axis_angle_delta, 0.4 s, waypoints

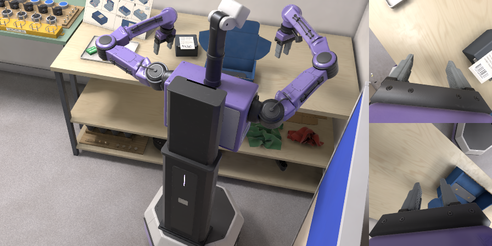R 557 -163 949, -1 0 -100, -86 51 1, 44. L 428 411 862, 6 18 -98, 91 -42 -2, 76. Base. Camera -1125 -389 2081, 65 27 -71, 43 -90 4

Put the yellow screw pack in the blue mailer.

right position: 0.0 0.0 0.0; rotation: -0.77 -0.63 -0.03 0.1
left position: -3.1 16.2 -1.3; rotation: -0.11 0.09 -0.99 16.5
base: 0.0 0.0 0.0
